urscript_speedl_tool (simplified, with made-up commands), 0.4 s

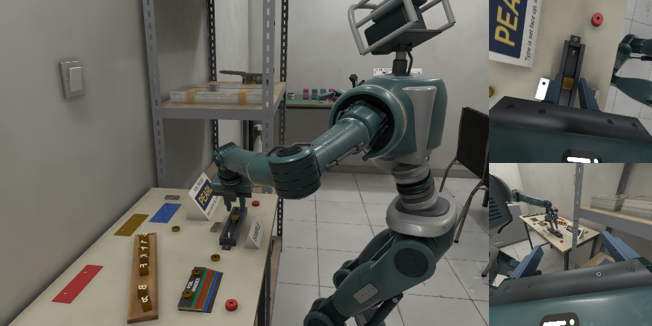R 349 248 1508, -77 7 -63, -63 -26 74, 110. L -29 473 1022, 8 89 44, 98 0 -17, 31. Base. Camera 534, 0 31 95, 100 1 0

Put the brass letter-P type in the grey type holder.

right: speedl(in_tool([0.000, 0.000, 0.000, 0.00, 0.00, 0.00]), a=5)
right: rq_move(0)
left: speedl(in_tool([-0.020, -0.001, 0.004, 0.00, 0.63, -0.01]), a=5)
left: rq_move(184)
set_base([0.000, 0.000, 0.000])
